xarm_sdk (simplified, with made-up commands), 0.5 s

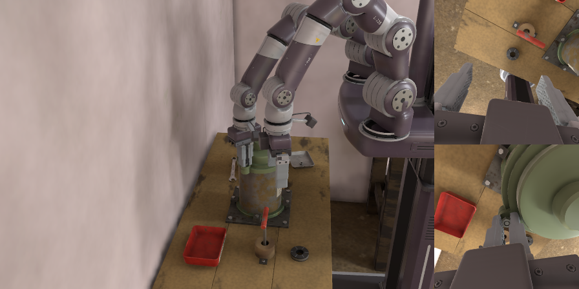R 445 93 967, 0 0 -100, -81 -59 0, 12. L 346 320 1073, -1 0 -100, 21 -98 0, 94. Base. Camera 355 1351 1728, 12 -87 -48, -99 -11 -5
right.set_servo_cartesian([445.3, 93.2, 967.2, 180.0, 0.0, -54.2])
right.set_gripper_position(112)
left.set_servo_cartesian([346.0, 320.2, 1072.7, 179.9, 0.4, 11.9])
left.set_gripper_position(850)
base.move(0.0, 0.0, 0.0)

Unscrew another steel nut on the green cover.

right.set_servo_cartesian([445.3, 93.2, 967.3, 179.9, 0.0, 4.5])
right.set_gripper_position(3)
left.set_servo_cartesian([345.8, 320.2, 1072.8, 179.8, 0.4, 11.9])
base.move(0.1, -0.1, 0.0)
